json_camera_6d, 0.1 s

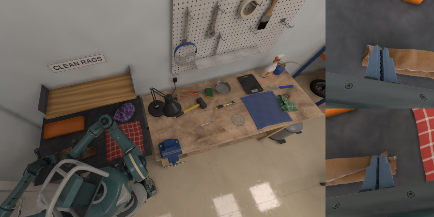R -570 278 1086, -12 -9 99, 97 -24 9, 2. L -751 322 1074, -11 -10 99, 97 -23 9, 2. Base. Camera 1218, -4 -47 -88
{"right": {"position": [-0.570, 0.278, 1.086], "rotation": [-0.226, -0.967, -0.116, 0.967, -0.237, 0.092], "gripper": 0.002}, "left": {"position": [-0.751, 0.322, 1.074], "rotation": [-0.221, -0.968, -0.120, 0.969, -0.232, 0.087], "gripper": 0.002}, "base": [0.000, 0.000, 0.000]}

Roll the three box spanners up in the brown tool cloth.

{"right": {"position": [-0.563, 0.301, 1.081], "rotation": [-0.234, -0.969, -0.082, 0.967, -0.241, 0.085], "gripper": 0.001}, "left": {"position": [-0.745, 0.345, 1.068], "rotation": [-0.229, -0.969, -0.094, 0.968, -0.236, 0.079], "gripper": 0.001}, "base": [0.000, 0.000, 0.000]}
